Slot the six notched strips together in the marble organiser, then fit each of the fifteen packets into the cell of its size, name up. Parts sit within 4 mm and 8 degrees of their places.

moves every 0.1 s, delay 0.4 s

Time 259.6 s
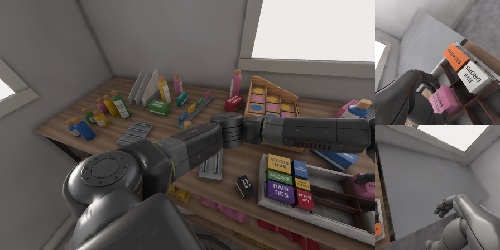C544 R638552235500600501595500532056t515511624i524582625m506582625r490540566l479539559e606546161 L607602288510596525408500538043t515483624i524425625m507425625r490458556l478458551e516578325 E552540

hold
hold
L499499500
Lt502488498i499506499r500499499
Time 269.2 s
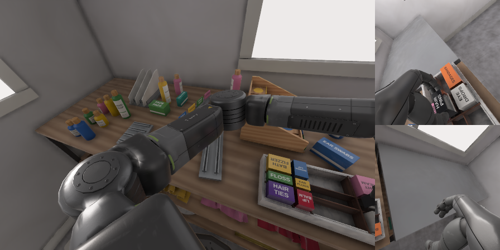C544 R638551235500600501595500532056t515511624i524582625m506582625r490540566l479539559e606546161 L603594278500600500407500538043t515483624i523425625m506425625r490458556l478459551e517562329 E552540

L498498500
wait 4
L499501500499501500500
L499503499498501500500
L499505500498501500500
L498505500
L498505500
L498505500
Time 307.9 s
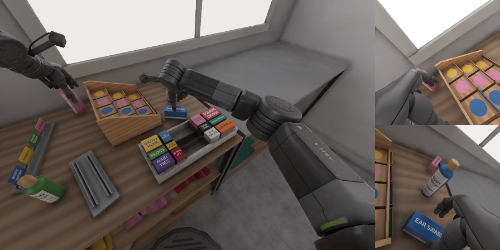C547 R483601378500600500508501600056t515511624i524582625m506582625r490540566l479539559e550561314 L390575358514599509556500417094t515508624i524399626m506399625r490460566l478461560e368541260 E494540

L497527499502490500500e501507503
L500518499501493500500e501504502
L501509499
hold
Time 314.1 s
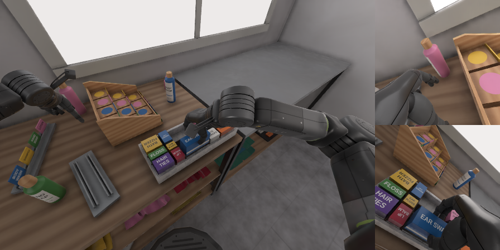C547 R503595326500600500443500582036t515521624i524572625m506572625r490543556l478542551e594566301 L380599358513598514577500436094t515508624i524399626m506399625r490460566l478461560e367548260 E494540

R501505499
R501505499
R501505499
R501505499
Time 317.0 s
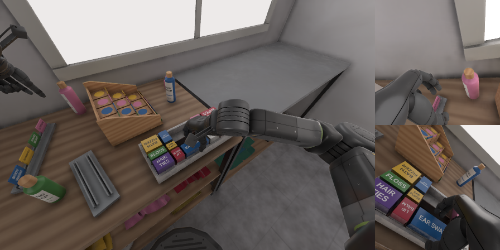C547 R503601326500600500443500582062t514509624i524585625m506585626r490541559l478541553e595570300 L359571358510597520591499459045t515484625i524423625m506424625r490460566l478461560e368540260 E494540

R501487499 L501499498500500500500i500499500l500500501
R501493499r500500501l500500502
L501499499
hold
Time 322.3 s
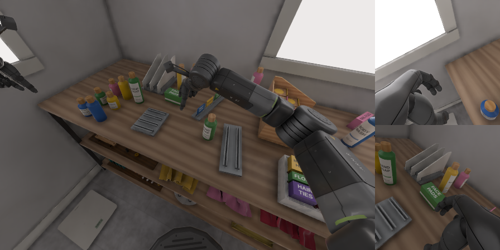C547 R489593377469595501506501600069t514505624i524589625m506589625r490540566l479539560e569567311 L357568358508597521593500463042t515482625i524425625m506425625r490460566l479461560e369538260 E494540

R489507543504518508500
R491508535504516507500e461492500
R494508526504513506500
R497508515503509504500 L502498499
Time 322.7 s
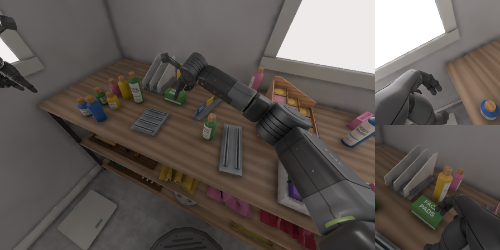C547 R485595393462592510526501597069t514505624i524589625m506589625r490540566l479539560e559566313 L357568357508597521593500463042t515482625i524425625m506425625r490460566l479461560e369538260 E494540

R499506507502506503500
R500504502
hold
hold
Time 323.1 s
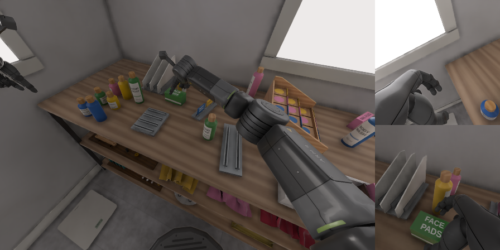C547 R481598407457588521544500590069t514505624i524589625m506589625r490540566l479539560e544564314 L357568357508597521593500463042t515482625i524425625m506425625r490460566l479461560e369538260 E494540

hold
hold
hold
R502505499
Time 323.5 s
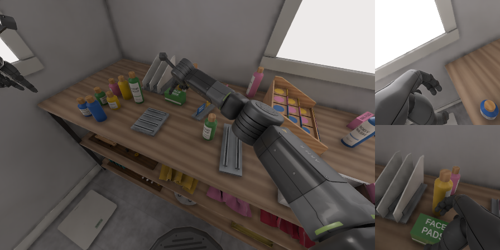C547 R481600408456587524548500588069t514505624i524589625m506589625r490540566l479539560e541564313 L357568357508597521593500463042t515482625i524425625m506425625r490460566l479461560e369538260 E494540

R502511500
R502515500
R501514499
R502511498
R502506498
R502502499
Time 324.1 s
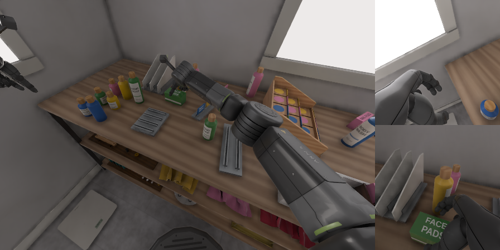C547 R481603408456587524548500588069t514505624i524589625m506589625r490540566l479539560e541565313 L357568357508597521593500463042t515482625i524425625m506425625r490460566l479461560e369538260 E494540

hold
hold
hold
R501498500t501503500i500497500m500497500
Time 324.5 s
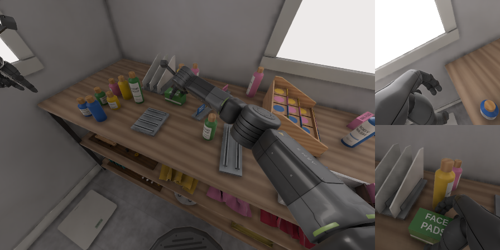C547 R481607408456587524548500588069t514505624i524589625m506589625r490540566l479539560e541567313 L357568357508597521593500463042t515482625i524425625m506425625r490460566l479461560e369538260 E494540

R502498501t501509500i500491500m500492500
Rt500513500i500488500m500488500
Rt500502500i500499500m500499500
Rt500505500i500499500m500498499r500500499l500500499
Rt501509499i499496500m500497499r500500497l501500497
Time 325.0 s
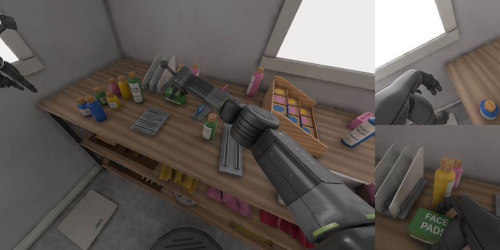C547 R481607409456587524547500588066t515506624i524587625m506587625r490540566l479539560e540567312 L357568357508597521593500463042t515482625i524425625m506425625r490460566l479461560e369538260 E494540

Rt501512499i499494500m500494499
Rr500500497l501501497
Rt500511499i500493499m500493499r500500497l501500497
R501497499l500500498
R501491499r499500497l500500498
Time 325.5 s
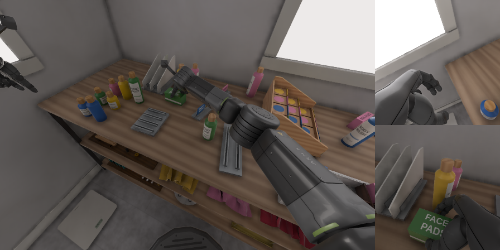C547 R481607409456587524547500588052t515514624i524581625m506581625r490540564l479539558e540567312 L357568357508597521593500463042t515482625i524425625m506425625r490460566l479461560e369538260 E494540

R502484498l500500498
R509475492501500500500t501512498m500495499r500501497l500501498
R518471485
R530470475
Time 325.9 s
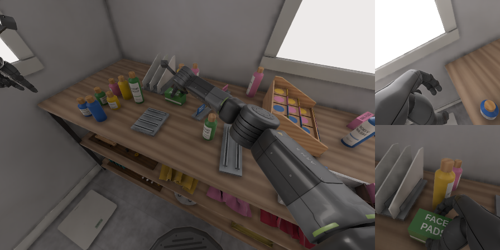C547 R481607409456587524548500588050t515514624i524579625m506579625r491540561l479539555e540567312 L357568357508597521593500463042t515482625i524425625m506425625r490460566l479461560e369538260 E494540

R538472468t501512499r499501499l500501499
R543474464499499500500
R543476463
R543477462r500501499l500501499
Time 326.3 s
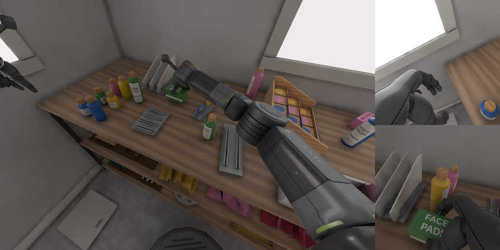C547 R484600407456587525548499588050t515514624i524579625m506579625r490541557l479540552e547565313 L357568357509597521593500463042t515482625i524425625m506425625r490460566l479461560e369538260 E494540

R544478462
R545479462500499500500
R545480462
R545480462499498500500
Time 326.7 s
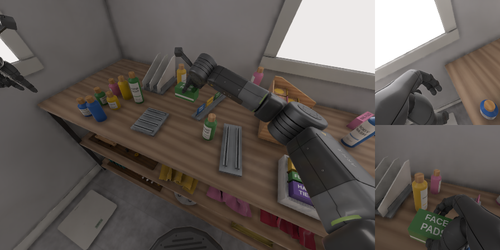C547 R498590394456587524548499588050t515514624i524579625m506579625r490542557l478541552e569565312 L357568357508597521593500463042t515482625i524425625m506425625r490460566l479461560e369538260 E494540

R545479462
R545479462
R545480461
R545481462500499500500
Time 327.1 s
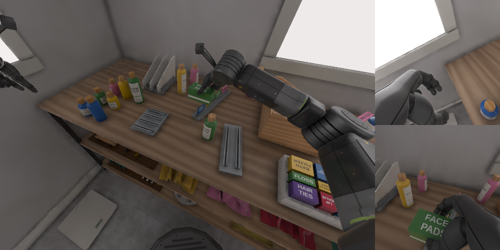C547 R515582380456586525547499588050t515514624i524579625m506579625r490542556l478542551e589563305 L357568357509597521593500463042t515482625i524425625m506425625r490460566l479461560e369538260 E494540

R545482462
R546483461
R545483461
R545484461499499500500
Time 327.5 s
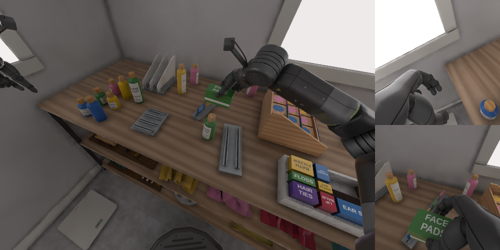C547 R531575366456587523546499589050t515514624i524579625m506579625r490542556l478542551e605560294 L357568358508597521593500463042t515482625i524425625m506425625r490460566l479461560e368538260 E494540

R545484461
R545485461
R546486461500499500500
R546487461
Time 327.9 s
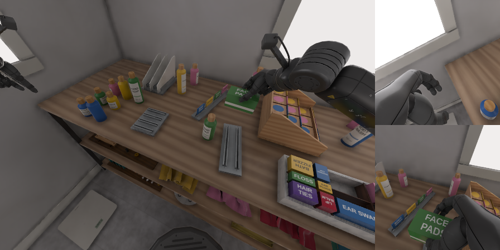C547 R548569352456587523546499589050t515514624i524579625m506579625r490542556l478542551e620556277 L357568358508597521593500463042t515482625i524425625m506425625r490460566l479461560e368538261 E494540

R546488461
R545490461500499501500e503484426
R546492461e497488426
R546494461e492494430
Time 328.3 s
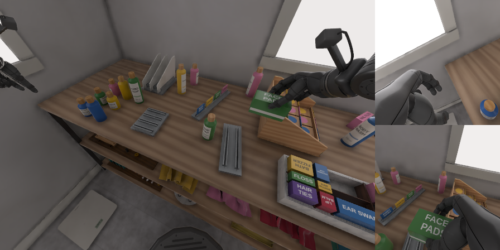C547 R565564337456587523545500589050t515514624i524579625m506579625r490542556l478542551e630551254 L357568358508597521593500463042t515482625i524425625m506425625r490460566l479461560e368538261 E494540

R547497460500499500500e487498435
R546500460e484504440
R545505461
R545511462
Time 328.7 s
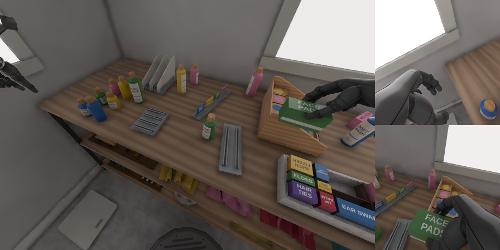C547 R582560323455586522544500590050t515514624i524579625m506579625r490542556l478542551e632545226 L356568358508597521593500463042t515482625i524425625m506425625r490460566l479461560e368538261 E494540

R543517464
R539526467500499499500
R535535470
R527545477
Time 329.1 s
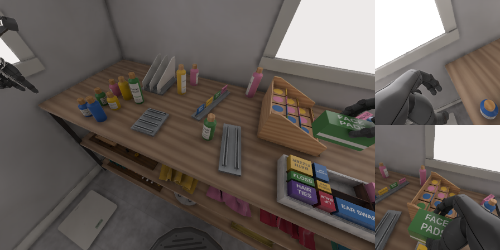C547 R600561308454586522543500590050t515514624i524579625m506579625r490542556l478542551e626546202 L356568358508597521593500463042t515482625i524425625m506425625r490460566l479461560e368538262 E494540

R520550484e487519483
R511548492499499500500
R505540497
R501528499
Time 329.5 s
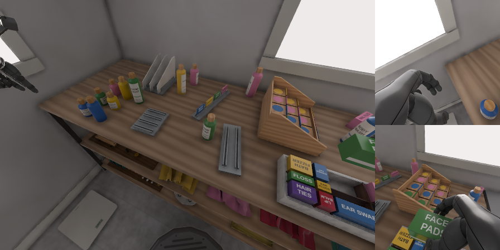C547 R615570295455586522542499591050t515514624i524579625m506579625r490542556l478542551e619551188 L356568358508597521593500463042t515482625i524425625m506425625r490460566l479461560e368538262 E494540

R500519500
R500509500
hold
hold
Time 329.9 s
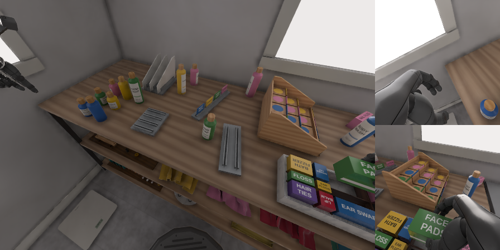C547 R620588291454586521541500591050t515514624i524579625m506579625r490542556l478542551e615557183 L356567358508597521593500463042t515482625i524425625m506425625r490460566l479461560e368538262 E494540

hold
hold
R499499501
Rt502512499r500501500
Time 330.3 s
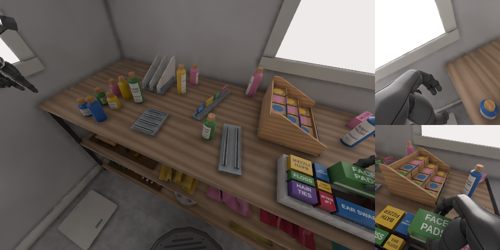C547 R620593290454586521542500591050t515514624i524579625m506579625r490542556l478542551e615558183 L356568358508597521593500463042t515482625i524425625m506425625r490460566l479461560e368538262 E494540

hold
R499499501
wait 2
R500500500
R499502499500500499500
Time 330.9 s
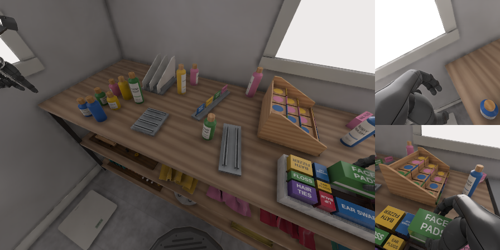C547 R620593291454587521542500591050t516514624i524579625m506579625r490543556l478542551e615558183 L356568358508597521593500463042t515482625i524425625m506425625r490460566l479461560e368538262 E494540

R498504499499500498500
R498505499
R499505500
R500505500
R500505500
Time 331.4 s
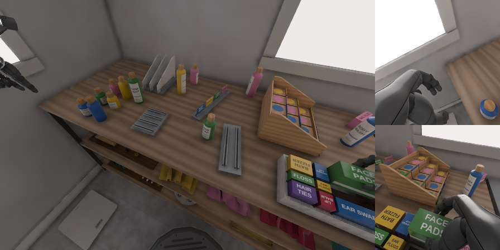C547 R620593291455587521542500591050t516514624i524579625m506579625r490543556l478542551e615558183 L356568358508597521593500463042t515482625i524425625m506425625r490460566l479461560e368538262 E494540

R500505500
R500505500
R500505501
R500506500
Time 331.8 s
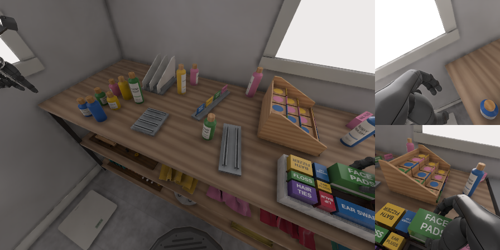C547 R620596290456587520541500591050t516514624i524579625m506579625r490543556l478542551e614557182 L356568358508597521593500463042t515482625i524425625m506425625r490460566l479461560e368538262 E494540

R500506500
R500506500
R500505501e500505501
R500505501
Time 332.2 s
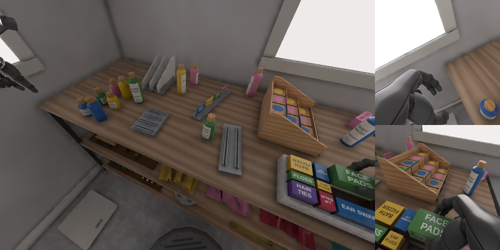C547 R620598290456587520542500591050t516514624i524579625m506579625r490543556l478542551e614558182 L356568358508597521593500463042t515482625i524425625m506425625r490460566l479461560e368538262 E494540

R500505500
R500505500t500512498
R500506500
R500506500
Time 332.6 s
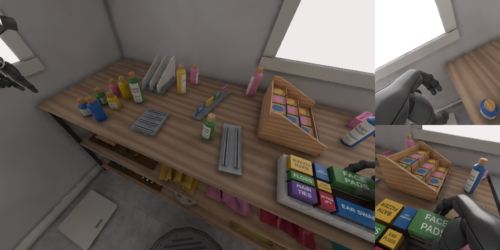C547 R620601290456587520541500591050t516514624i524579625m506579625r490543556l478542551e614559182 L356568358508597521593500463042t515482625i524425625m506425625r490460566l479461560e368538262 E494540

hold
hold
hold
Rt500507500i500497500m500497500
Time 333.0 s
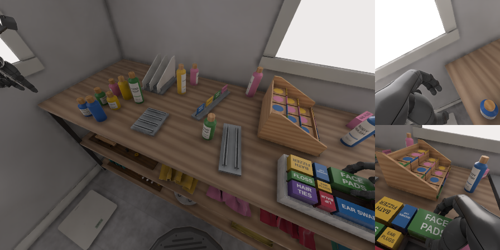C547 R620603290456587520541500591050t515515624i524579625m506580625r490543556l478542551e614560182 L356567358508597521593500463042t515482625i524425625m506425625r490460566l479461560e368538262 E494540

Rt500501500i500499500m500499500
Rt500499500i500501500m500501500
R499499500t500499500i500502500m500502500
Rt500498500i500502500m500502500
R500498501t500498500i500503500m500503500
R500493501t500494500i500506500m500506500r500499502l500499501
R500486501i500505500m500504500r500498506l501498505
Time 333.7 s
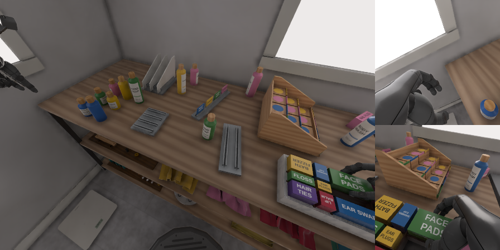C547 R620604290456587520541500591053t515513624i524581625m506581625r490543556l478542551e614560182 L356567358508597521593500463042t515482625i524425625m506425625r490460566l479461560e368538261 E494540

R499479500r500499504l500499504
R499474500t500499500r500497504l501498504
R500473500500499500500r500498504l501498503
R500476500l501499504
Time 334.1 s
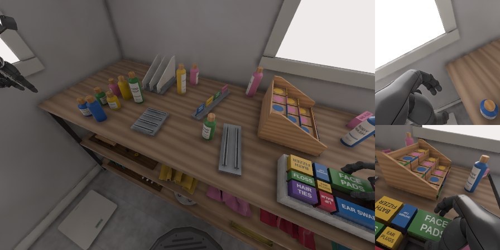C547 R620602290456587520541500591062t515509624i524586625m506586625r490542557l478541552e614560183 L356567358508597521593500463042t515482625i524425625m506425625r490460566l479461560e368538261 E494540

R500482500e501499501
R500487501r500500502e501500501
R500493501r500501501e501501501
Rr500501501
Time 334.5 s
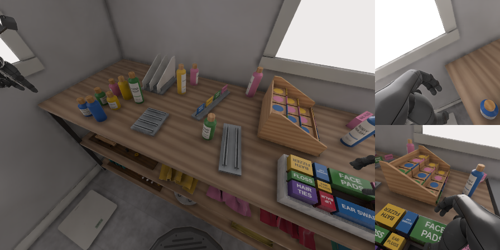C547 R620593290456588520541500591065t515506624i524587625m506587625r490539563l479539557e615557182 L356567358508597521593500463042t515482625i524425625m506425625r490460566l479461560e368538262 E494540

hold
hold
hold
B499498498
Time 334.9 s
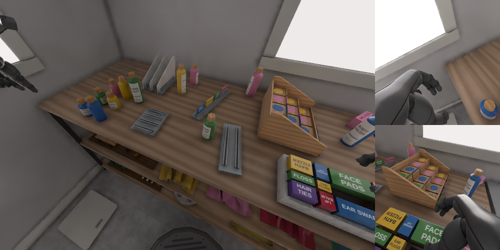C547 R620589290456588520541500591065t515507624i524587625m506587625r490540565l479539559e615557183 L356567358508597521593500463042t515482625i524425625m506425625r490460566l479461560e368538262 E494540

B497490492
B495480482
B491469472
B488459463
B485450456
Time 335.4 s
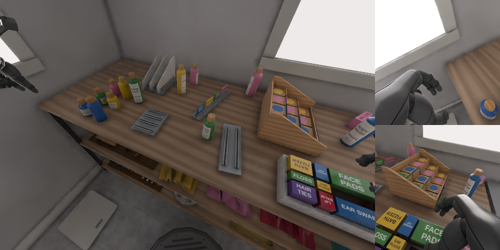C547 R620589290456588520541500591065t515507624i524587625m506587625r490540566l479539559e615557183 L357568358508597521593500463042t515482625i524425625m506425625r490460566l479461560e369538262 E494540

B483442449
B480437444
B479434441
B478434440
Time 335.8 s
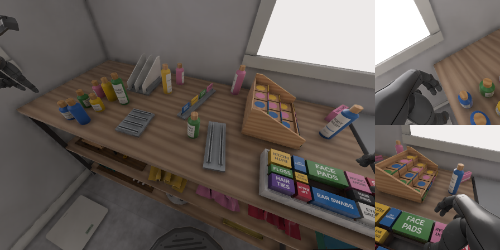C547 R620589290456588519541500591065t515507624i524587625m506587625r490540566l479539559e616557183 L357568358509597521593500463042t515482625i524425625m506425625r490460566l479461560e369538261 E494540

B479434440
B479435442
B481439445
B482444450
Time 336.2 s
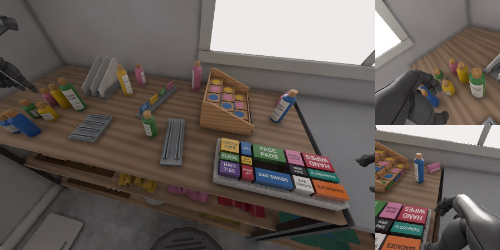C547 R620589290456588519541500591065t515507624i524587625m506587625r490540566l479539559e615557183 L357568358508598521593500463042t515482625i524425625m506425625r490460566l479461560e368538261 E494540

B485452457
B488460464
B492470472
B495480482
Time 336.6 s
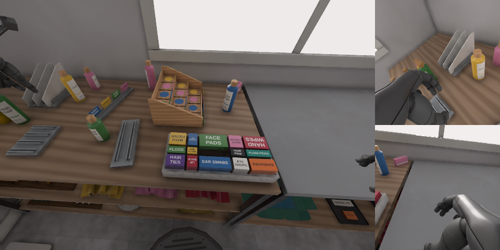C547 R620589290456587520541500591065t515507624i524587625m506587625r490540566l479539559e615557183 L356568358508598521593500463042t515482625i524425625m506425625r490460566l479461560e368538261 E494540

B498490491
B501494494
B505488489
B509477479
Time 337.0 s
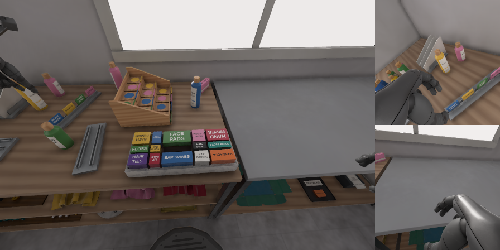C547 R619589291455587520541500591065t515507624i524587625m506587625r490540566l479539559e613557183 L356567358508597521593500463042t515482625i524425625m506425625r490460566l479461560e367538262 E494540

B513465469
B516456461
B519447453
B520441448
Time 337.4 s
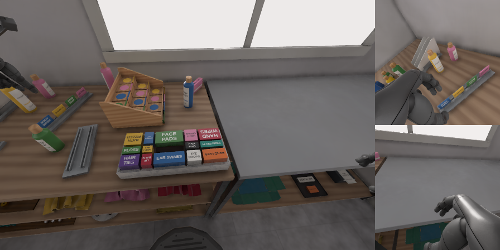C547 R620589291456588520541500591065t515507624i524587625m506587625r490540566l479539559e616557184 L356568358509597521593500463042t515482625i524425625m506425625r490460566l479461560e370538262 E494540

B522437443
B523434441
R501500500 B523434440
B522433440
